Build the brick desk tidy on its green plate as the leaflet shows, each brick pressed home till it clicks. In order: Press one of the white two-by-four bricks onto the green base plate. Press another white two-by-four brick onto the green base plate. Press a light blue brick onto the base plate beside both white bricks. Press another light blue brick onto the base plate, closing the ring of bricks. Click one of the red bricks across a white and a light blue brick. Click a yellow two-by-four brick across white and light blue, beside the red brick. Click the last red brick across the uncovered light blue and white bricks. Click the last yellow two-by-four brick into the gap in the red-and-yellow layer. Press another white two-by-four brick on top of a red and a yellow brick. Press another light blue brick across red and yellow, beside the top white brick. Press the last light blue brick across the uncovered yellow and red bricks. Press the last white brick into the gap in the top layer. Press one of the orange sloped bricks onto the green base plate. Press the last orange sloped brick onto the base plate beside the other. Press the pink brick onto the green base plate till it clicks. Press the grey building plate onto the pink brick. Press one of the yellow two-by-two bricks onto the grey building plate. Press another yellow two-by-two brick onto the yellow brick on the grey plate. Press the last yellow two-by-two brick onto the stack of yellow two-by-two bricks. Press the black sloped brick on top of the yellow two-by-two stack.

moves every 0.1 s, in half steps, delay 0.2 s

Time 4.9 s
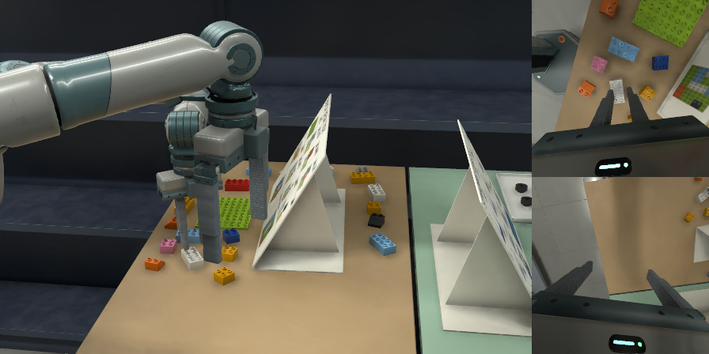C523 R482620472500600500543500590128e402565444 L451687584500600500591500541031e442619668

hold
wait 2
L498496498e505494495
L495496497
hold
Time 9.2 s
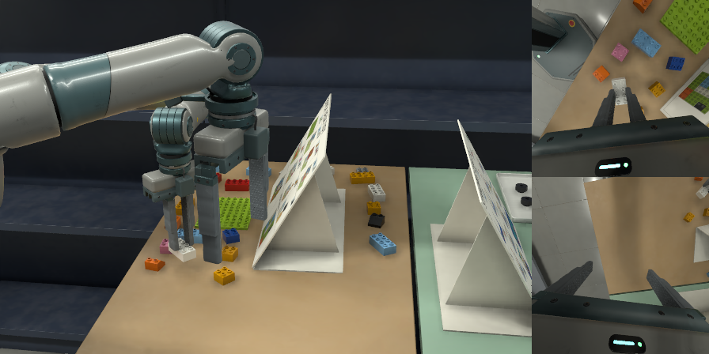C523 R482620472500600500543500590128e402565444 L446680577500600500579500561025e447619662

L536494634502454500500
L536498636502452500500
L538500636502454500500
L538500636502454498500
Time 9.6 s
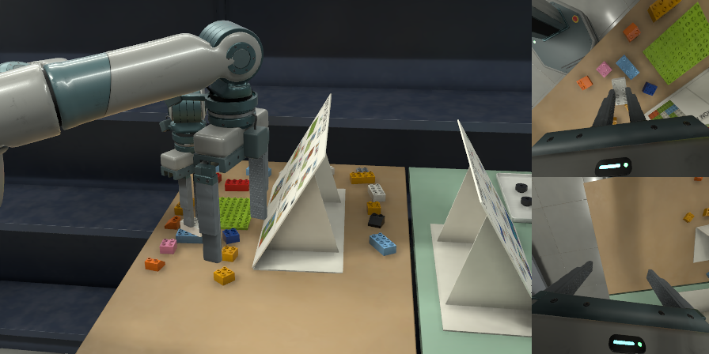C523 R482620472500600500543500590128e402565444 L452677596500600499562501578025e432610679

L538502638502454498500
L536506636502454498500
L533518628502454500500
L531530615502456500500
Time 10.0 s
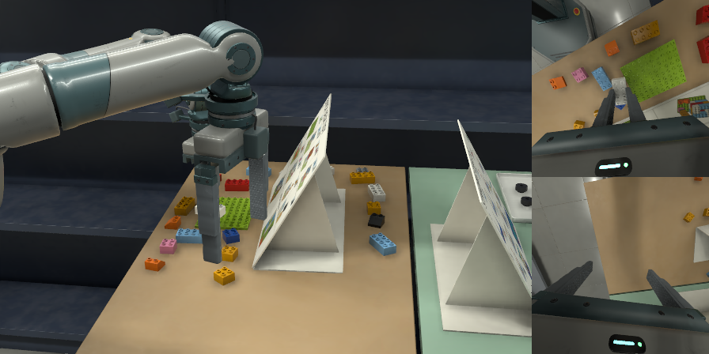C523 R482620472500600500543500590128e402565444 L458677617500600500541500591025e416602690

L522540586502464498500
L515542554502474498500
L504532528502484498500
hold
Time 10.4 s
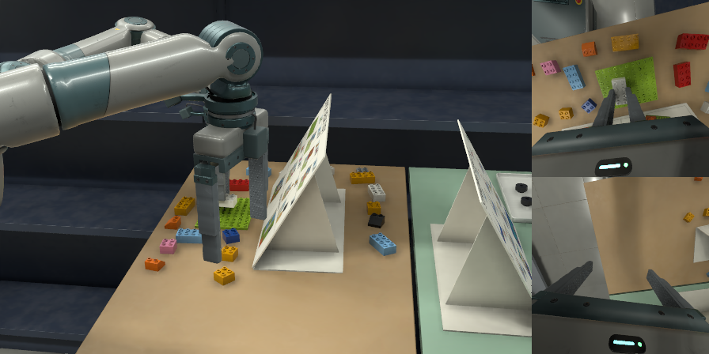C523 R482620472500600500543500590128e402565444 L464682636499600500519500598025e406596695

hold
hold
hold
hold
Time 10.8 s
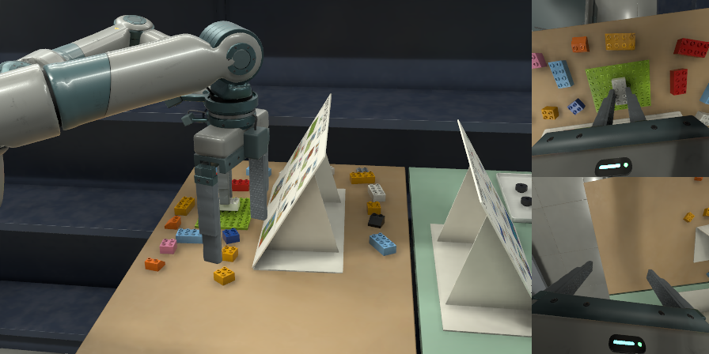C523 R482620472500600500543500590128e402565444 L465686639500600501512499599025e405596696

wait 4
L500502498498500500500
L500506498
L500510498
L498514498
L496526499
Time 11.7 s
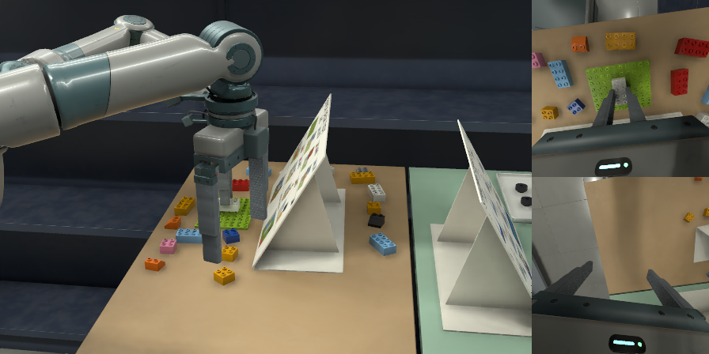C523 R482620472500600500543500590128e402565444 L465686639500600500512500599025e405596695

L495536497
L493536497
L495532497
L496516499
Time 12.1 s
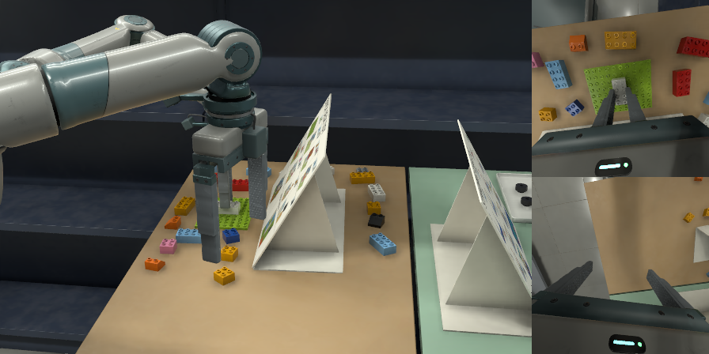C523 R481620472500600500543500590128e402565444 L465689639501600500512500599025e406596695

L498502498e502512502
L498500498
hold
hold
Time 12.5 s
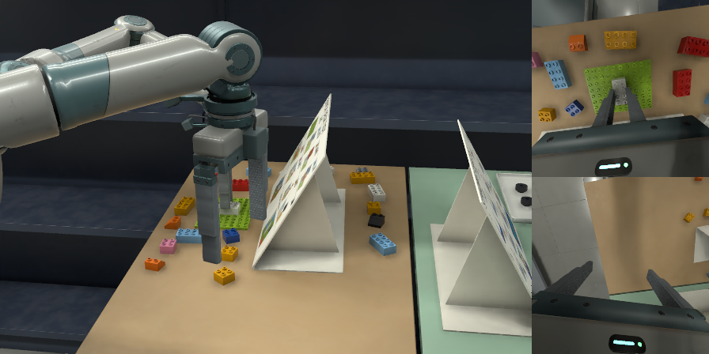C523 R481621472500600500543500590128e402565444 L465689639500600500512500599025e406597695

hold
hold
hold
L496500499500500500510
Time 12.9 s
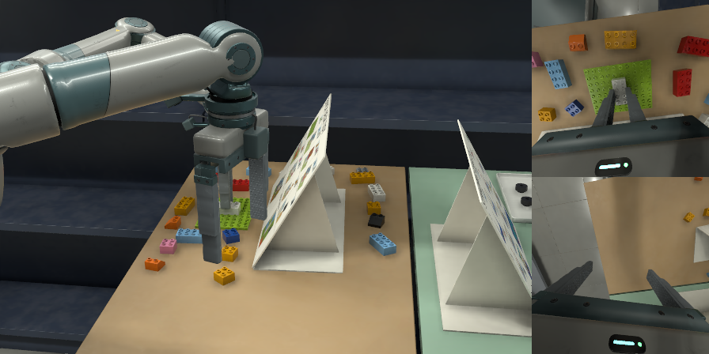C523 R482620472500600500543500590128e402565444 L465689639500600500512500599025e406598695

L496500499500500500506
L496500499
hold
L498496498500500500497
hold
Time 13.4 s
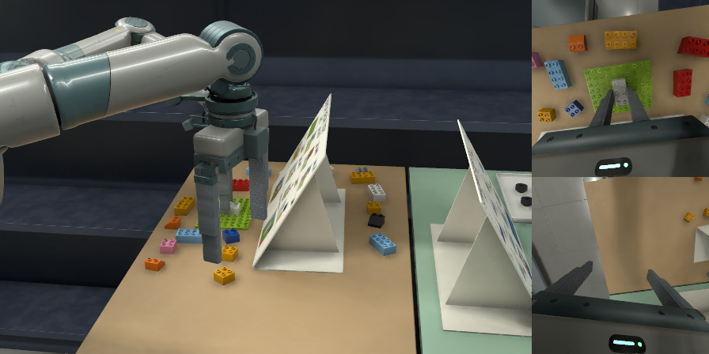C523 R482620472500600500543500590128e402565444 L465689639500600500512500599032e405597695

L498494500
L498476500500500500496
L499456504500498500509
L504442524500490500500
L508438549500478500500
L517446578500466500500
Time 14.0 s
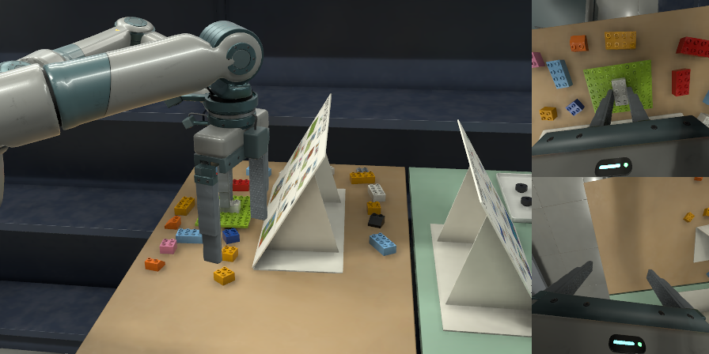C523 R482620472500600500543500590128e402565444 L465687639500600500511500599031e405597696

L522458598500456500500
L525472607500450500500
L528482611500448500500
L534490612502448500500
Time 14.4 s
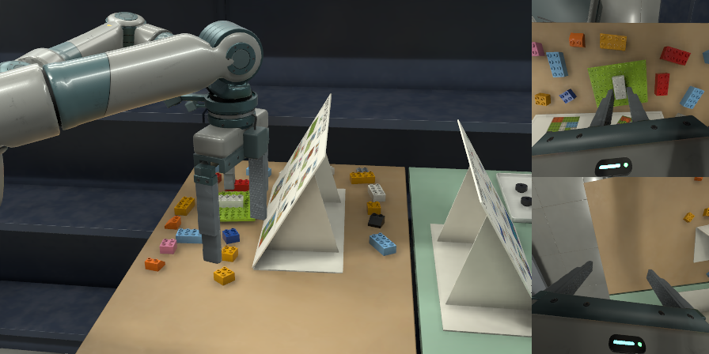C523 R481620472500600500543500590128e402565444 L468678649500600500497500600030e399594698

L538496609502448500500
L543508606502448498500e510514498
L549518602502448498500e521518495
L558522596502448498500
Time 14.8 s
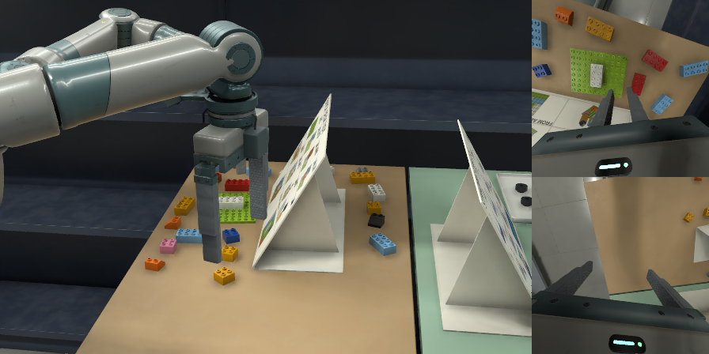C523 R482620472500600500543500590128e402565444 L473676666499600499469500595030e396592698

L569522588502448500500
L579520578502448500500
L588520571502448500500
L593520564502448498500
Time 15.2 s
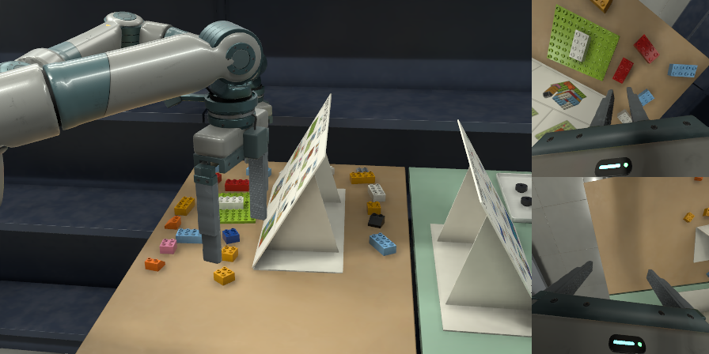C523 R481620472500600500543500590128e402565444 L482680681500600499444501583030e400595697

L594522556502450498500
L580524544502456498500
L562528531502464500500
L537528518504476499500
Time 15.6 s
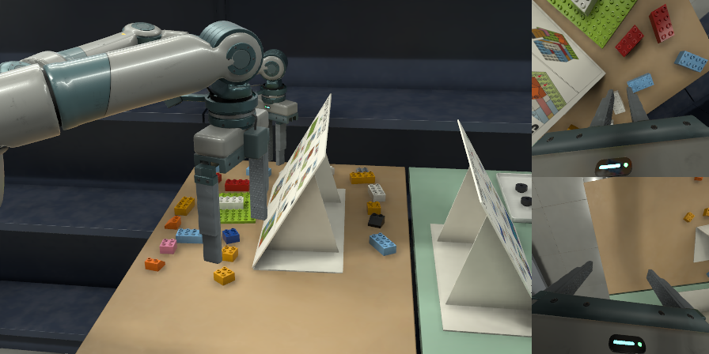C523 R482620472500600500543500590128e402565444 L497683692500600499423500564030e412601692

L519528507
L506524501
L500520500
L498514498500500498500
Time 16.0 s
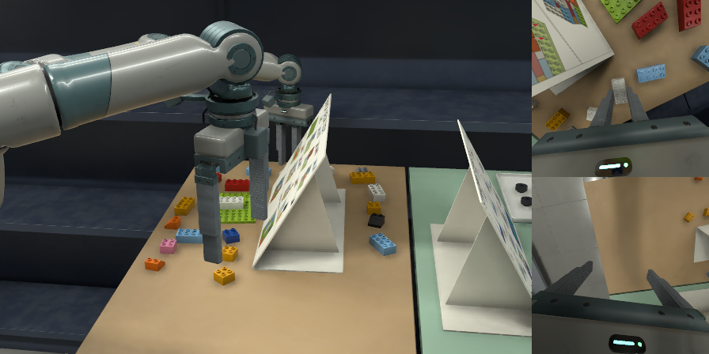C523 R482620472500600500543500590128e402565444 L505688696499600499414500551030e421606687

hold
L498502498
hold
hold
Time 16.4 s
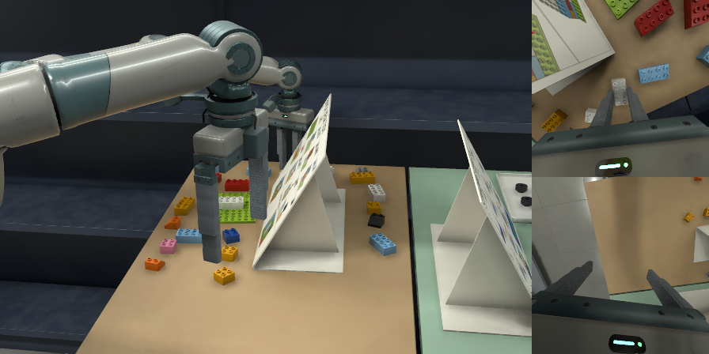C523 R481620472500600500543500590128e402565444 L505690696500600500413500550030e421607687

L498502498500500500470
hold
hold
hold
L495490497500502500500
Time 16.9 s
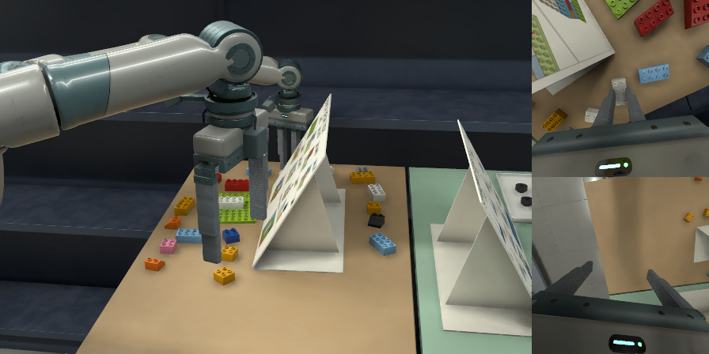C523 R481620472500600500543500590128e402565444 L505690696500600500413501550025e421607687

L491470495500504500500
L476450492500514500500
L457436487500528500500
L440436479500540500500
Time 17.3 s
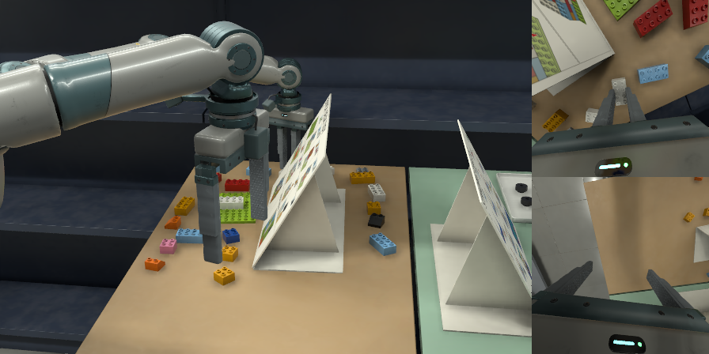C523 R482620472500600500543500590128e402565444 L505690696500600500414500551025e421606687

L431442473500548500500
L428450467498550500500
L431462460498550500500
L435474450498550500500
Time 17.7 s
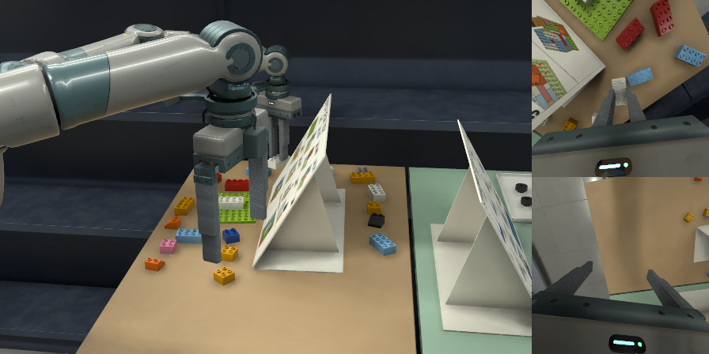C523 R481620472500600500543500590128e401565444 L496680693501600501426500567025e413601692

L439488437498550502500e460488517
L444498428500552502500e469492511
L451504421500552502500
L454510418500552500500
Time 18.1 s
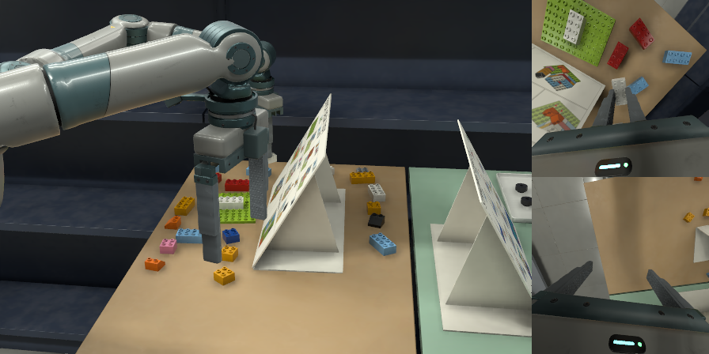C523 R481620472500600500543500590128e402565444 L487676686500600500447500585025e403595696

L458514416498552500500
L462520415498552500500
L464526417498554500500
L471534430498548502500
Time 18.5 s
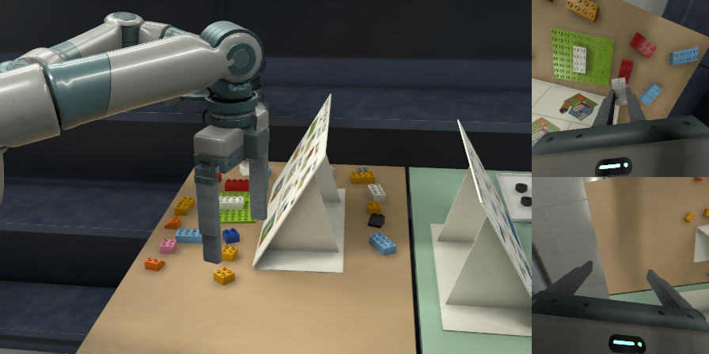C523 R482620472500600500543500590128e402565444 L480678673500600500473500596025e399594698

L480540451498536500500
L489536471498524500500
L494524487
hold
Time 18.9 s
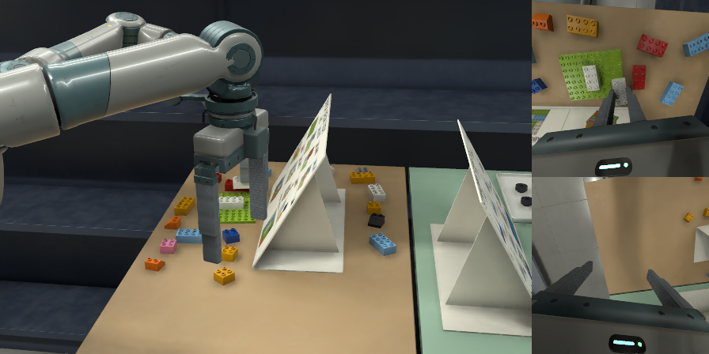C523 R482620472500600500543500590128e402565444 L476683663500600500497500600025e400594697

hold
hold
hold
L498502498
L496506501502500500500
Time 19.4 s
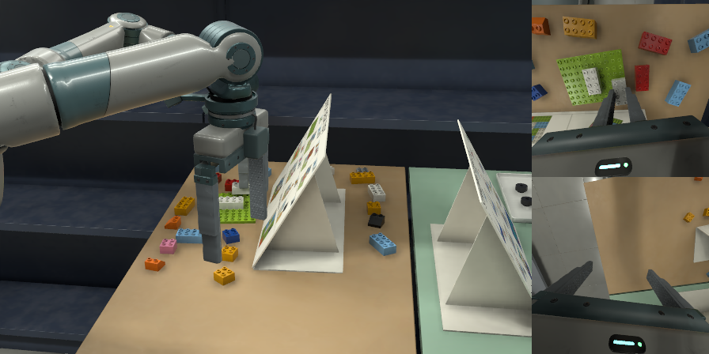C523 R482620472500600500543500590128e402565444 L475686662500600499501501600025e401595697

L496510501
L496514499
L496526499
L493536497
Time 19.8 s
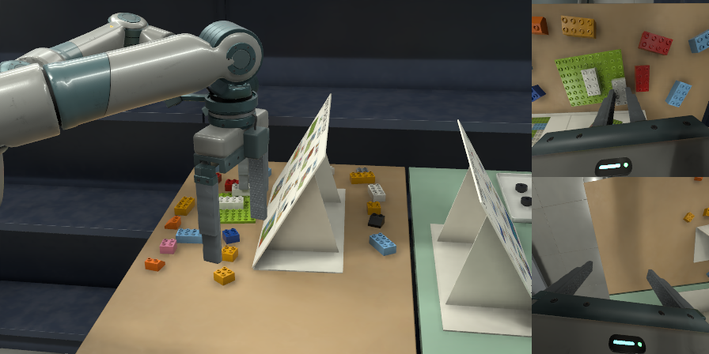C523 R482620472500600500543500590128e402565444 L475687662500600500501500600025e401595697

L493536497
L494532499
L496516499
L498502498
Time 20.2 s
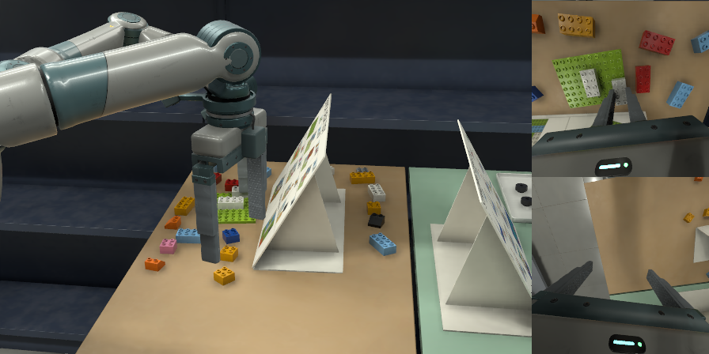C523 R481620472500600500543500590128e402565444 L475689662501600500501500600025e401595697

L498500498
hold
hold
hold
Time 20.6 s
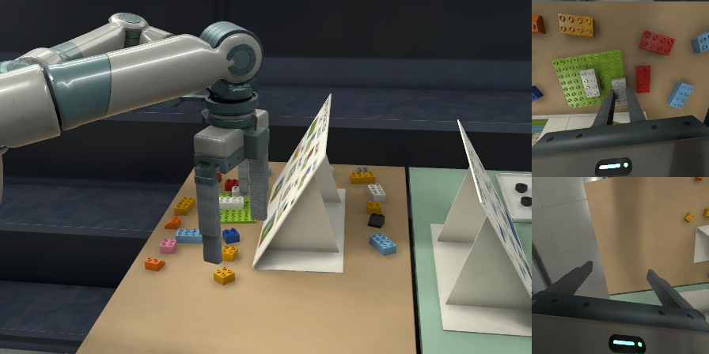C523 R482621472500600500543500590128e402565444 L475689662500600500501500600025e401595697

hold
hold
L498498498
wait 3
L498498500500500500510
L498498500500500500506
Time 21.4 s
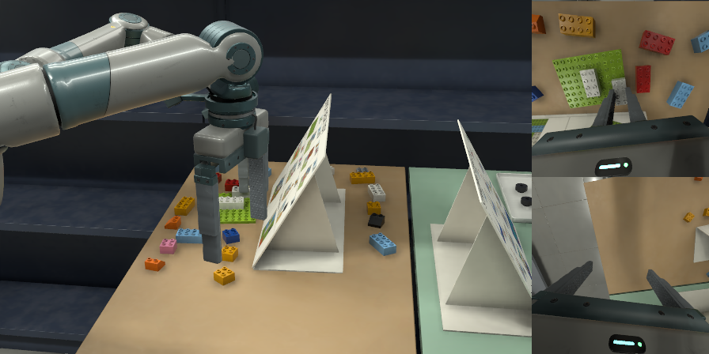C523 R482620472500600500543500590128e402565444 L475689662500600500501500600025e401595697

hold
hold
L498498498500500500497
hold
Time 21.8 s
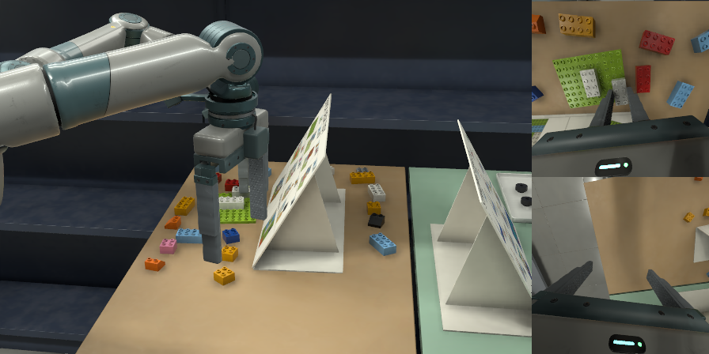C523 R482620472500600500543500590128e402565444 L475689662500600500501500600031e402595697

hold
L496476499
L496456503500502500500
L503436516500508500500
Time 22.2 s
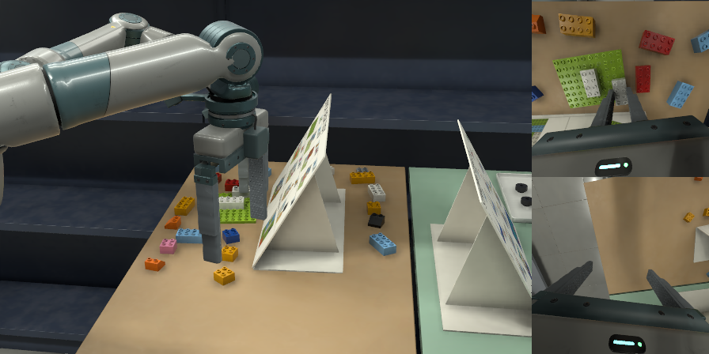C523 R482620472500600500543500590128e402565444 L475689662500600500501500600028e402595697

L508432537500514500503
L519448568500524500500
L530470597500534500500
L537494618500540500500
